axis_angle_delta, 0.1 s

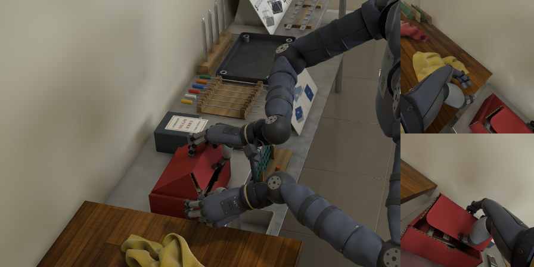R 565 46 138, 51 -9 -86, 84 -15 52, 53, tips 15 15 124, 24 83 125, 6 84 125, -10 40 63, -21 39 57. L 557 244 160, 65 -57 -50, -66 -76 0, 23, tips 15 -28 124, 24 -65 126, 6 -65 125, -10 -41 66, -22 -39 60. Camera 293 1419 1182, 16 -81 -57, -99 -15 -7

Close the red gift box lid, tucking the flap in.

right position: -0.1 0.0 -0.7; rotation: -0.22 -0.98 0.00 1.6; gripper: 3.8; thumb: 0.0 0.5 0.0; index: 0.0 -0.4 0.0; middle: 0.0 -0.3 0.0; ring: 0.0 0.0 0.0; little: 0.0 0.0 0.0
left position: 0.0 0.0 0.0; gripper: 2.3; thumb: 0.0 0.0 0.0; index: 0.0 0.0 0.0; middle: 0.0 0.0 0.0; ring: 0.0 0.0 0.0; little: 0.0 0.0 0.0
